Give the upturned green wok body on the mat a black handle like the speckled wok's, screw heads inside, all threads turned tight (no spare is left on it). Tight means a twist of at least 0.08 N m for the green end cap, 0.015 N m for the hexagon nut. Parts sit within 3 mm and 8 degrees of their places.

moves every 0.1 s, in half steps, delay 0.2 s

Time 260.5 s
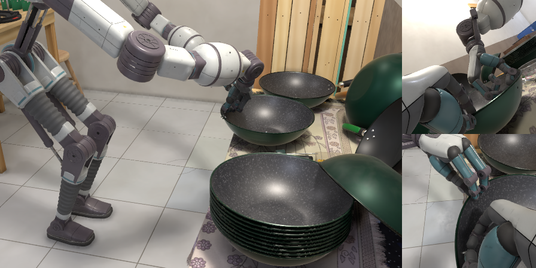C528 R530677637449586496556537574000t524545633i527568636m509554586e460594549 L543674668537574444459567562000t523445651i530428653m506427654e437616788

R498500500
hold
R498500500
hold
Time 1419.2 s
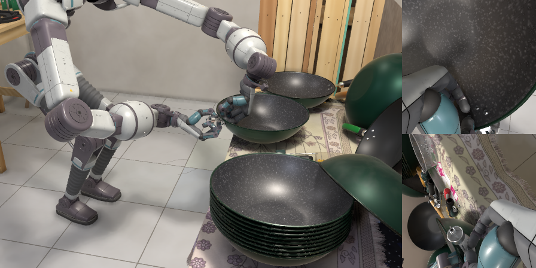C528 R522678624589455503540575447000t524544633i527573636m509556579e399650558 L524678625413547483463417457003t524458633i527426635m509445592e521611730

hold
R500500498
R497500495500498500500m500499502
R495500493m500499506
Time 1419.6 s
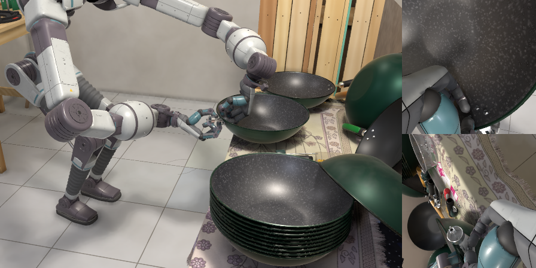C528 R522678624589455503540575447001t524544633i527573636m509556580e399650558 L524678625413547483463417457003t524458633i527426635m509445592e521611730

R495500495m500498508
Rm500499509
R498502498m500500507
Rm500500503
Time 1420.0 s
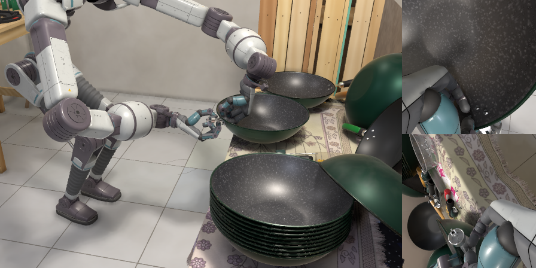C528 R521678623589455504541575448000t524544633i527573636m509554586e398649557 L524678625413547483463417457003t524458633i527426635m509445592e521611730

R500500500m500500502
Rm500500502
Rt500503500i500497500
Rt500505500i501495500
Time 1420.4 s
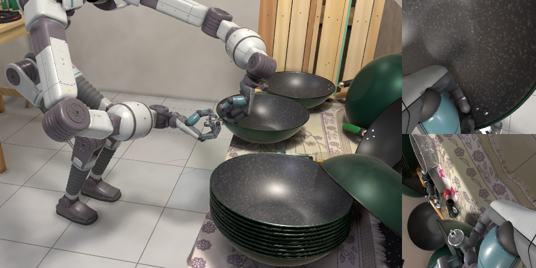C528 R521678623589455504541575448000t524544633i527573636m509554592e398649557 L524678625413547483463417457003t524458633i527426635m509445592e521611730

Ri501494500
Rt500504500i501494499
Rt500500499i500498499
Rt501502498i501497497m500500498
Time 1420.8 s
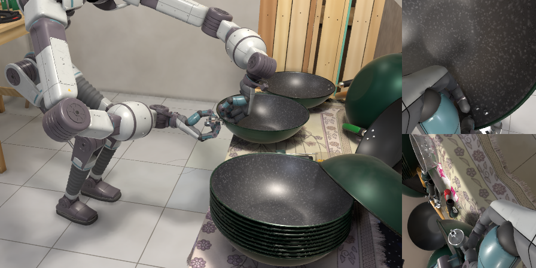C528 R521678623589455504541575448000t524547634i527569637m509554593e398649557 L524678625413547483463417457003t524458633i527426635m509445592e521611730

Rt501505497i501495497m500499496
Rt501506497i501495497
Rm500500496
Rm500500496
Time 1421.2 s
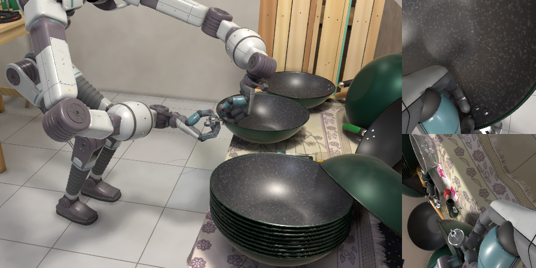C528 R521678623589455504541575448000t524546633i528569636m509554590e398649557 L524678625413547483463417457003t524458633i527426635m509445592e521611730

Rm500500496
Rm500500496
hold
Rm500500496
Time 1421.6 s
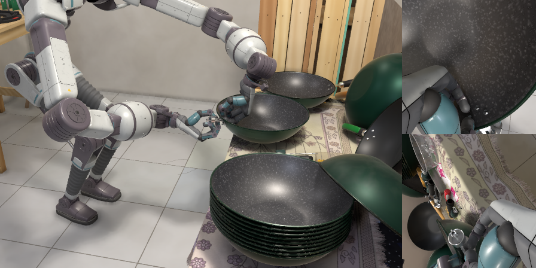C528 R521678623589455504541575448000t524546633i528569636m509554585e398649557 L524678625413547483463417457003t524458633i527426635m509445592e521611730

hold
Rm500500497
Rm500501498
R502498502
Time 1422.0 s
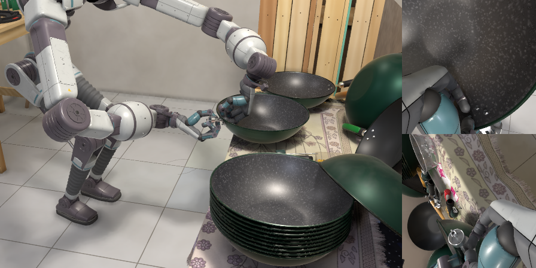C528 R521678623589455504541575448000t524546633i528569636m509554581e398649557 L524678625413547483463417457003t524458633i527426635m509445592e521611730

R504498501m500502498
hold
hold
hold
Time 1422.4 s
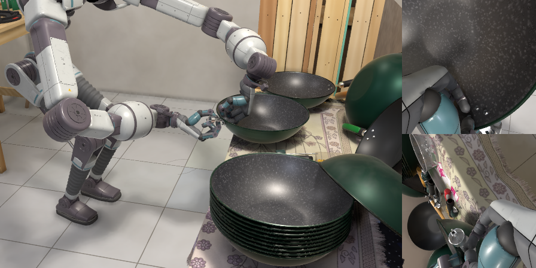C528 R522678623589455504541575448000t524546633i528569636m509556578e398649557 L524678625413547483463417457003t524458633i527426635m509445592e521611730

hold
hold
hold
L500500498
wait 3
Lt500497500i501503500
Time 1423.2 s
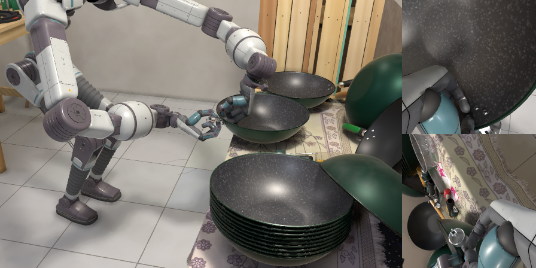C528 R522678623589455504541575448000t524546633i528569636m509556578e398649557 L523678624413547483463417457002t524458633i527426635m509445592e521611729

Lt500495500i501505500
hold
Lt500496500i500505500
Lt500501500i500505500
Li500501499
Lt500498498i500502497m500500498
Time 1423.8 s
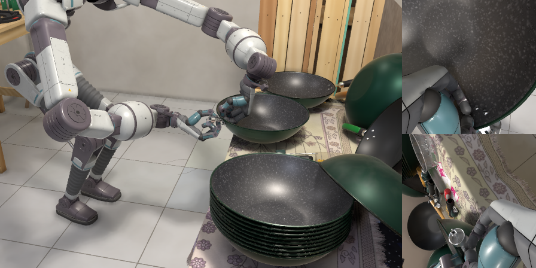C528 R522678623589455504541575448000t524546633i528569636m509556578e398649557 L524678624413547483463417457000t524454633i527430636m509445592e521611729

Lm500501496
Rt502507497 Lt500496499i500503499
Lt500497499m500500496
Li501504499m500500496
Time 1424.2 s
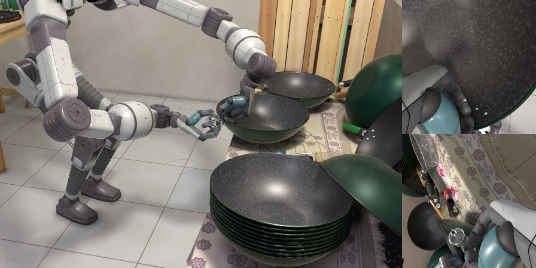C528 R522678623589455504541575448000t524546633i528569636m509556578e398649557 L523678624413547483463417457000t524455633i527431635m509446590e521611729

Lm500500496
R502500500 Lm500500496
hold
Lm500499497
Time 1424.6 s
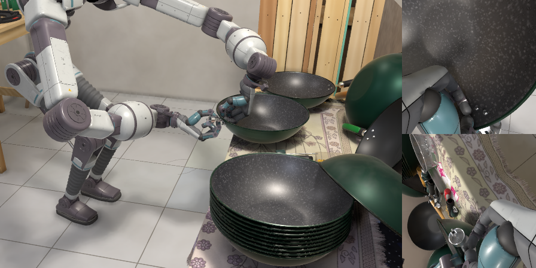C528 R522678623589455504541575448000t524546633i528569636m509556578e398649557 L524678624413547483463417457000t524455633i528431636m509446584e521611729

hold
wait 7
Lt500499499i500501499m500500502
Lt500504500i501496500m500500503
Lt500505500i501495500m500500504
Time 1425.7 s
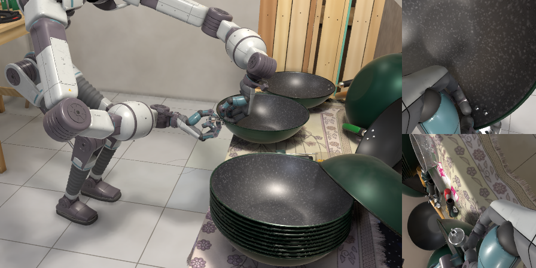C528 R522678623589455504541575448000t524546633i528569636m509556578e398649557 L524678624413547483463417457000t524455633i528431636m509445582e521611729

Li500496500m500500503
Lt501502500i498498500m500500503
Lt502501500
Lt502499500i499500500m500500502
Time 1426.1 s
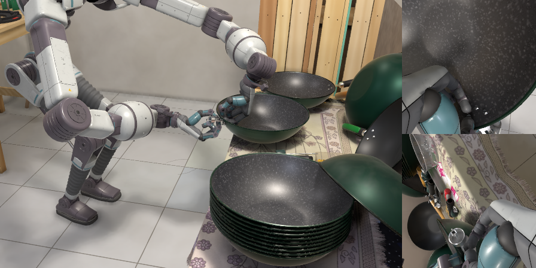C528 R522678623589455504541575448000t524546633i528569636m509556578e398649557 L523678624413547483463417457003t524459633i528427635m509445586e521611729

Lt501497500i500503500m500500502
Lt501493499i501506499
Lt500492499i501508499
Lm500500501
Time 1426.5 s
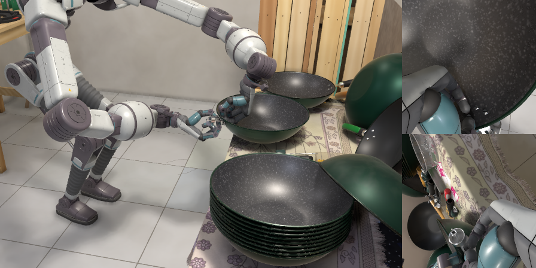C528 R522678623589455504541575448000t524546633i528569636m509556578e398649557 L523678624413547483463417457001t526458633i527428635m509445588e521611729

Lt499495499i501505499
L498500500t498495498
Lt497495498i503505498
Lt496494498i503506498
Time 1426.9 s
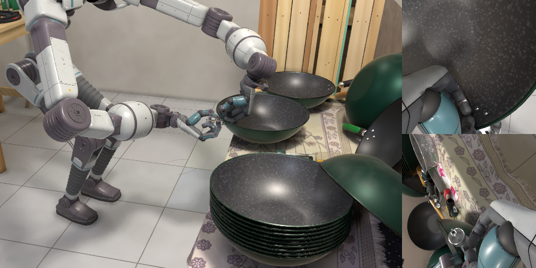C528 R522678623589455504541575448000t524546633i528569636m509556578e398649557 L524678624413547483463417457000t525454634i527431636m509445589e521611729

Lt496493498i503507497m500500501
Lt497493498i503507497
Lt498492498i502507497
Li501507497
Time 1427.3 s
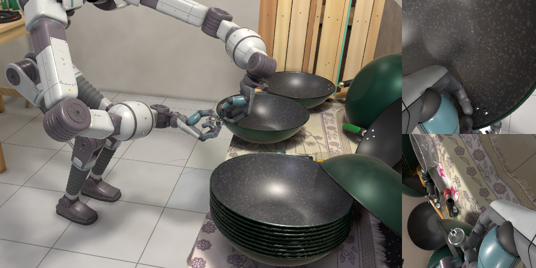C528 R522678623589455504541575448000t524547633i528569636m509556578e398649557 L524677625413547483463417457000t520453634i531432637m509445590e521611730

Lt496499500i502501500
Lt495502499i504498500
Lt495503500i504496501
Lt499506500i501495500
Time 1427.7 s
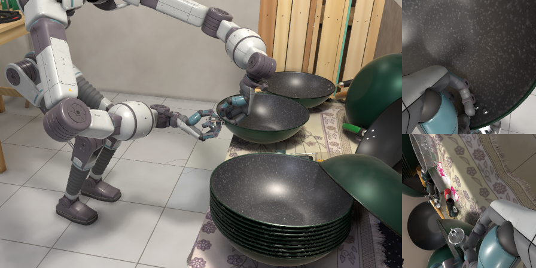C528 R522678623589455504541575448000t524547633i528569636m509556578e398649557 L523678624413547483463417457000t516449633i535436635m509445590e521611730

Lt505507500i496493500
Lt511507500i492492501
Lt511505500i491495501
Lt508500500i494500500
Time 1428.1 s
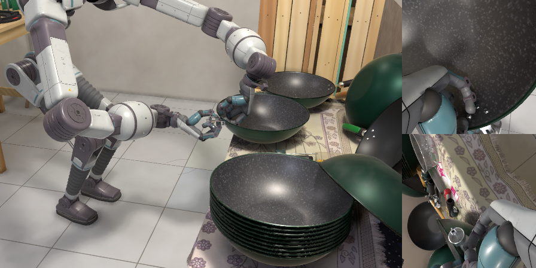C528 R522678623589455504541575448000t524547633i528569636m509556578e398649557 L523678625413547483463417457000t516456633i534430635m509445590e521611730

Lt504496499i498504499
Lt501492498i500507498
Lt499493498i501507498
hold
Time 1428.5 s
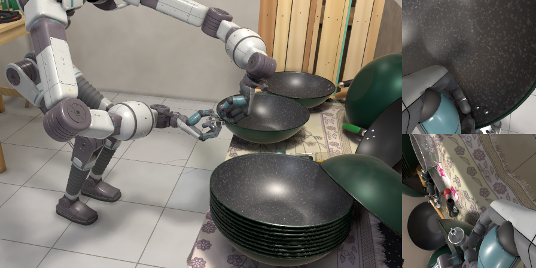C528 R522678623589455504541575448000t524547633i528569636m509556578e398649557 L523678624413547483463417457000t526456633i527429635m509445590e521611730

Lt498496499
Lt498495499i502506498
Lt497494499i503506498
Lt497494498i504506498
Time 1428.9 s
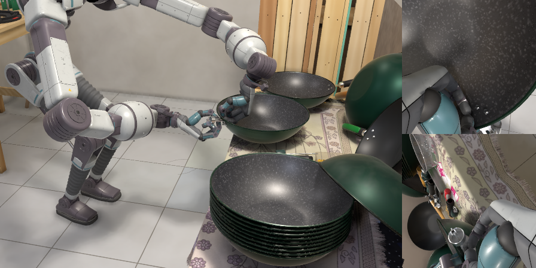C528 R522678623589455504541575448000t524547633i528569636m509556578e398649557 L524678624413547483463417457000t524454633i528431636m509445590e521611730

Lt496493498i503507498
Lt497493498i502508497
Lt498493498i501508497
Lt497497500i502503499
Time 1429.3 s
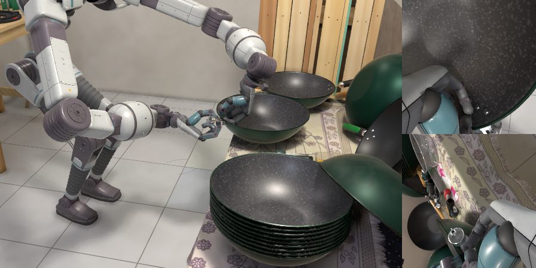C528 R522678623589455504541575448000t524547633i528569636m509556578e398649557 L524677625413547483463417457000t520452633i532432637m509445590e521611730

Lt496500500i504499500
Lt495502500i504496501
R500500500 Lt497504500i503496500
Lt502507500i498494500
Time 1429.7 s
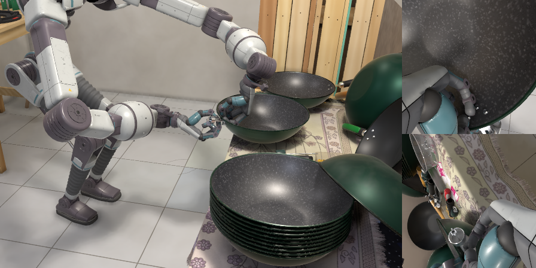C528 R522678623589455504541575448000t524547633i528569636m509556578e398649557 L523678625413547483463417457000t514450633i536435635m509445590e521611730

Lt509508500i493492501
Lt512506500i490493501
Lt510502499i493498500
Lt505497499i497503499
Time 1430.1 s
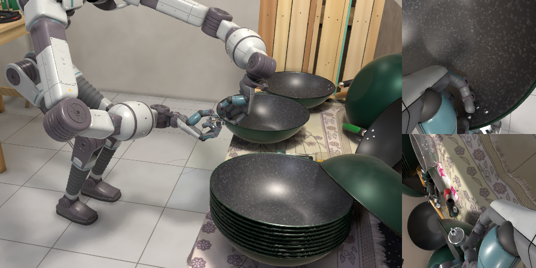C528 R522678623589455504541575448000t524547633i528569636m509556578e398649557 L523678624413547483463417457000t519457633i532428636m509445590e521611730

Lt502493499i500507499
Lt501492499i501508499
Lt499494499i501506499
Li501505498
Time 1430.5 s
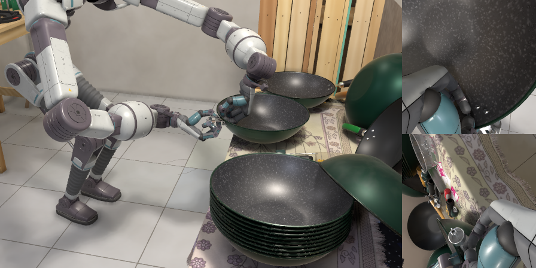C528 R522678623589455504541575448000t525547633i528569636m509556578e398649557 L523678625413547483463417457000t526455632i527431635m509445590e521611730

Lt497495498
Lt497495498i503506497
Lt496494498
Lt497494498i504507497
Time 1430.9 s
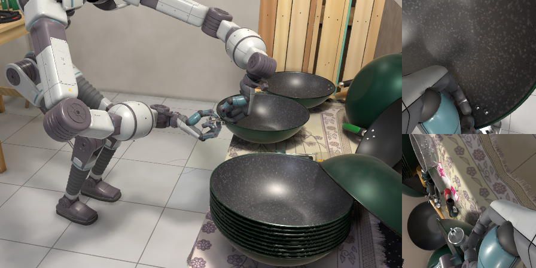C528 R522678623589455504541575448000t525547633i528569636m509556578e398650557 L523678625413547483463417457000t524454633i528431637m509445590e521611730

Lt497493498i502507497
Lt498493498i501507497
Li500505498
Lt497499500i503500500
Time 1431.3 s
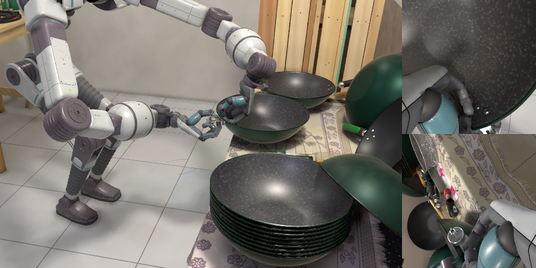C528 R522678623589455504541575448000t524547633i528569636m509556578e398650557 L523678624413547483463417457000t518451633i533435635m509445590e521611730

Lt495502500i504497501
Lt495504500i504496501
Lt500506500i501495500
Lt506507500i495493500
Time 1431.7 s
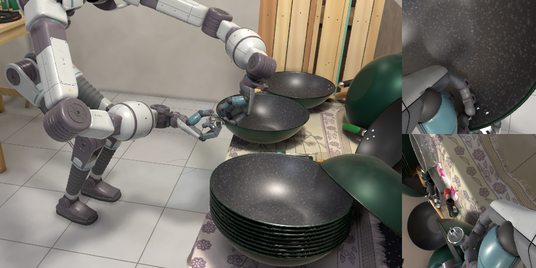C528 R522678623589455504541575448000t525547633i528569636m509556578e398650557 L523678624413547483463417457000t514450633i536434636m509445590e521611730

Lt512507500i491494500
Lt511504500i491497500
Lt507500500i495501500
Lt503495499i499505499
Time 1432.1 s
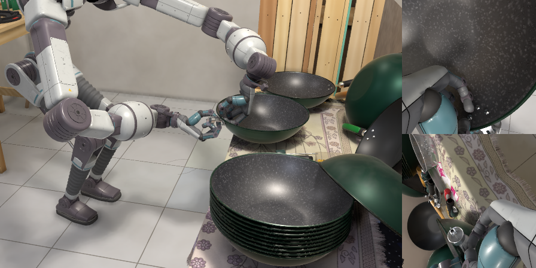C528 R522678623589455504541575448000t525547633i528570636m509556578e398650557 L523678624413547483463417457002t523459633i529427636m509445590e521611730

Lt501492498i501507498
Lt500493498i501507498
Lt499495499
Lt498495499
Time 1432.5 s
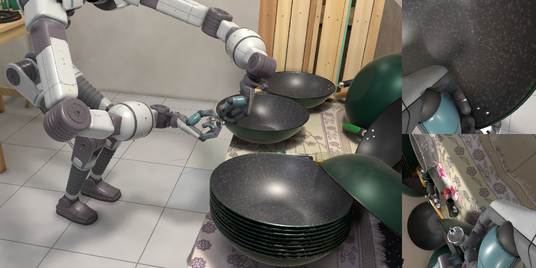C528 R522678623589455504541575448000t525547633i528569636m509556578e398650557 L523678624413547483463417457000t526455633i528431635m509445590e521611730

Lt497495498i502505498
Lt497494498i503505498
Lt497493498i504506498
Lt497493498i503507498
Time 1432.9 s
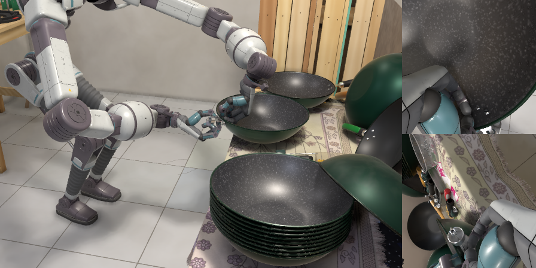C528 R522678623589455504541575448000t525547633i528569636m509556578e398650557 L524678624413547483463417457000t523454633i528432636m509445590e521611730

Lt498492498i502507498
hold
Lt497497499i502503499
Lt495499499i503500499
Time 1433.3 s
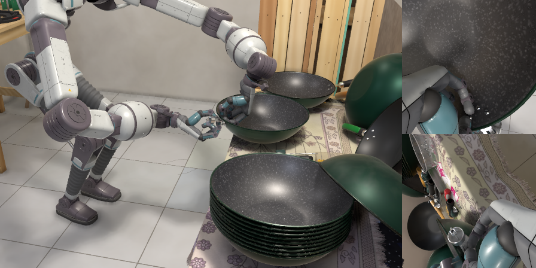C528 R522678623589455504541575448000t525547633i528569636m509556578e398650557 L524677625413547483463417457000t518452634i534433637m509445590e521611730

Lt495501499i503499499
Lt498504500i501496500
Lt504507500i497494500
Lt510507500i492493500
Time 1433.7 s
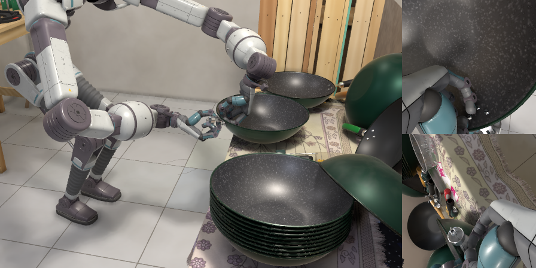C528 R522678623589455504541575448000t525547633i528569636m509556578e398650557 L523678624413547483463417457000t513451633i537434635m509445590e521611730

Lt512505500i490495500
Lt509501500i493499500
Lt504496499i497504499
Lt501493498i500507499
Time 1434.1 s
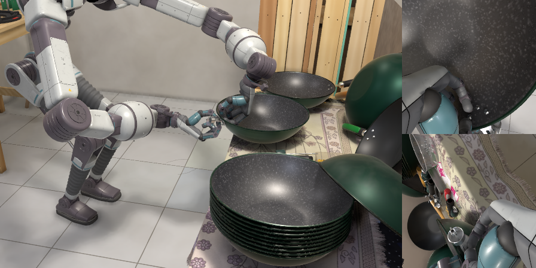C528 R522678623589455504541575448000t525547633i528569636m509556578e398650557 L523678624413547483463417457003t525459633i527427635m509445590e521611730

Lt501492498i501508499
Lt499495499
hold
Lt497498500i501503499
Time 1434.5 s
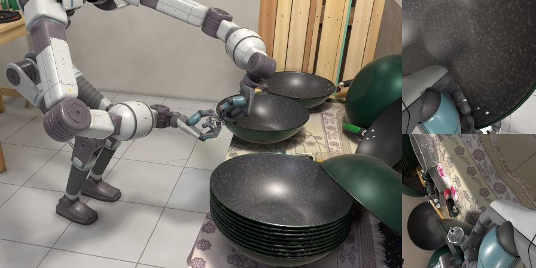C528 R522678623589455504541575448000t525547633i528569636m509556578e398650557 L524678625413547483463417457000t526453632i527432636m509445590e521611730

Lt497498500i503503499
Lt496497500
Lt496496500i503504499
Lt496496500i502504499
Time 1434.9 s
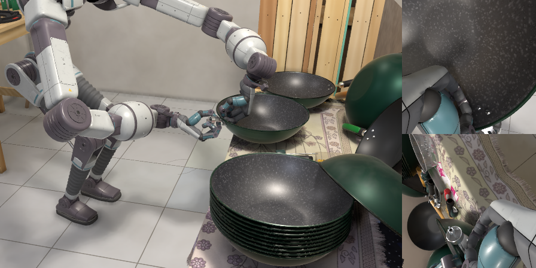C528 R522678623589455504541575448000t525548633i528569636m509556578e398650557 L524678625413547483463417457000t523450632i529434635m509445590e521611730

Li502505499
Lt498497499
Lt495503501i504499500
Lt493505501i504496500
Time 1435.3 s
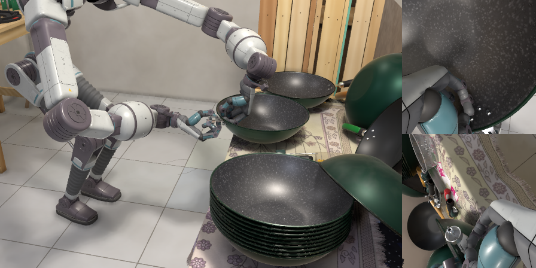C528 R522678623589455504541575448000t525548633i528569636m509556578e398650557 L524678625413547483463417457000t519447632i533436636m509445590e521611730

Lt495506501i504495500
Lt501507500i499494500
Lt508508500i494494500
Lt512507500i490494500
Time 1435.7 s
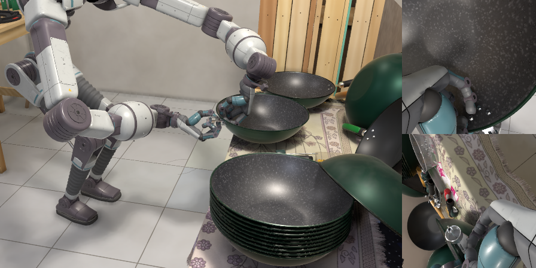C528 R522678623589455504541575448000t525548633i528569636m509556578e398650557 L523678624413547483463417457000t513452633i537433636m509445590e521611730

Lt510503500i492497500
Lt506498500i496502500
Lt502494499i499506499
Lt501492499i500508499
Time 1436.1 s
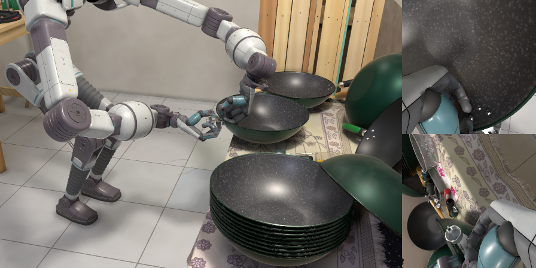C528 R522678623589455504541575448000t525548633i528569636m509556578e398650557 L523678624413547483463417457003t525459633i528427636m509445590e521611730

Lt500493498i501506498
Lt499495499
Lt498495498i501502499
Lt497495498i501502500
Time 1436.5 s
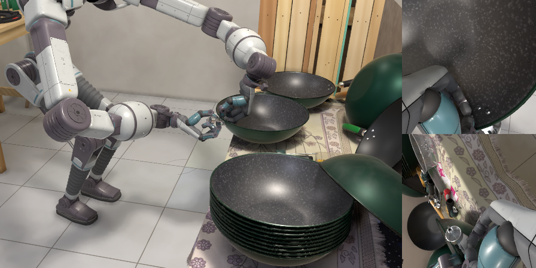C528 R522678623589455504541575448000t525548633i528569636m509556578e398650557 L523677624413547483463417457000t525454633i528434634m509445590e521611730

Lt497495498i503502500
Lt496494499i503503500
Lt497493499i503503500
Lt497493498i502504499
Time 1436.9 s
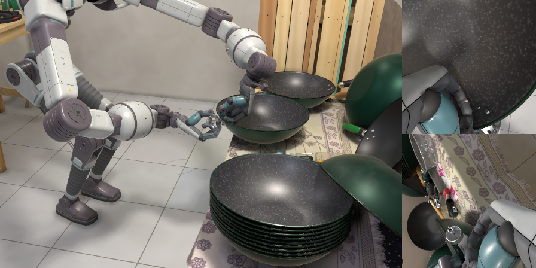C528 R522678623589455504541575448000t524548633i528569636m509556578e398650557 L523677624413547483463417458000t521453633i531435635m509445590e521611730

hold
Lt497498499i503499500
Lt494504501i504495502
Li504494502
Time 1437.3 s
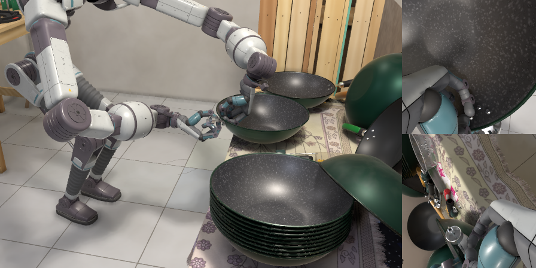C528 R522678623589455504541575448000t525548633i528569636m509556578e398650557 L524678625413547483463417457000t518448632i534438634m509445590e521611730

Lt499506500i502494501
Lt505507500i496494500
Lt510507500i491494500
Lt511505500i490496500
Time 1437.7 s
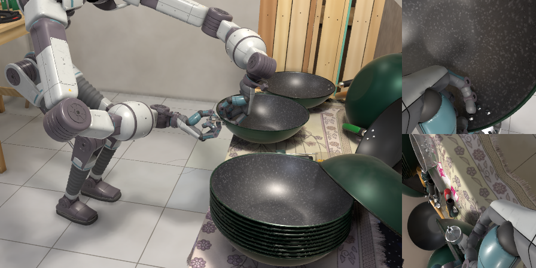C528 R522678623589455504541575448000t525548633i528569636m509556578e398650557 L523678624413547483463417457000t515454633i536431636m509445590e521611730

Lt508501500i494500500
Lt504496499i498504499
Lt502492499i501507499
Lt499492498i501507498
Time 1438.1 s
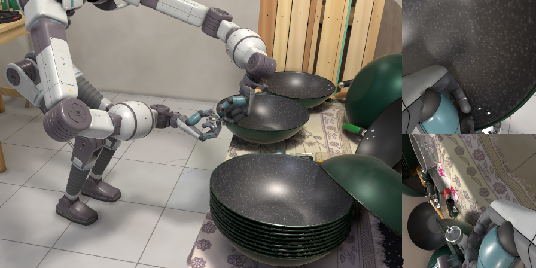C528 R522678623589455504541575448000t525548633i528569636m509556578e398650557 L523678624413547483463417457002t525459633i527427636m509445590e521611730

Lt499494499i501505499
Lt498495498
Lt498497499i501502500
Lt497497499i502502499
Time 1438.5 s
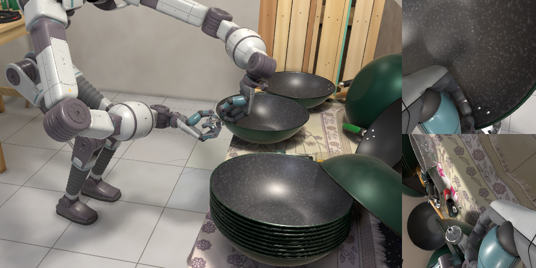C528 R522678623589455504541575448000t525548633i528569636m509556578e398650557 L524677624413547483463417457000t525452632i528434634m509445590e521611730

Lt496497499i503503499
Lt496496500i503503500
Rt500505497i501495498 Lt497496500i503504500
Lt498496500
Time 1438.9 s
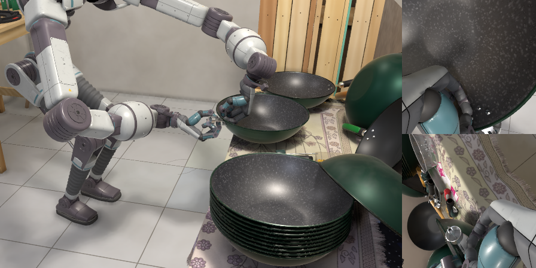C528 R522678623589455504541575448000t525548633i528569636m509556578e398650557 L524678624413547483463417457000t521450631i531435634m509445590e521611730

Lt496501501i503500501
Lt494503501i504497501
Lt494504501i505495501
L500500500t497505501i503495501
